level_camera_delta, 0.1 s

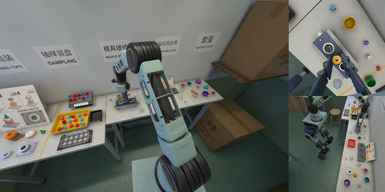R -158 615 555, 1 100 0, 18 0 98, 28. Base. Head -9 46. Camera 1494, 0 72 69, 100 0 0

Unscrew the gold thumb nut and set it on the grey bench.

R500499500500445501493 B500500500
